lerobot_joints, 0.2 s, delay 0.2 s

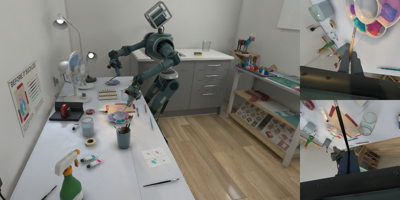R joints 71 -12 -74 57 -83 56 -88, 449 276 205, -14 76 -63, -64 -56 -53, 3. L joints 37 88 -68 94 17 -55 -24, 420 679 118, 43 72 -54, -77 -2 -63, 7. Torso joints 369. Base. Camera 572 1831 685, -23 -88 -42, -97 23 3
{"right_j1.pos": 71.2, "right_j2.pos": -12.0, "right_j3.pos": -73.6, "right_j4.pos": 56.8, "right_j5.pos": -83.4, "right_j6.pos": 56.1, "right_j7.pos": -87.9, "right_grip.pos": 3, "left_j1.pos": 37.5, "left_j2.pos": 88.1, "left_j3.pos": -68.5, "left_j4.pos": 93.9, "left_j5.pos": 16.8, "left_j6.pos": -55.1, "left_j7.pos": -24.2, "left_grip.pos": 6, "t1.pos": 369.4, "forward.pos": 0.0, "left.pos": 0.0, "turn_left.pos": 0.0}

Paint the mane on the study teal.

{"right_j1.pos": 71.3, "right_j2.pos": -12.0, "right_j3.pos": -73.6, "right_j4.pos": 56.8, "right_j5.pos": -83.4, "right_j6.pos": 56.1, "right_j7.pos": -88.1, "right_grip.pos": 0, "left_j1.pos": 37.6, "left_j2.pos": 81.8, "left_j3.pos": -68.5, "left_j4.pos": 86.6, "left_j5.pos": 6.8, "left_j6.pos": -62.3, "left_j7.pos": -26.8, "left_grip.pos": 0, "t1.pos": 369.4, "forward.pos": 0.1, "left.pos": 0.2, "turn_left.pos": 0.0}
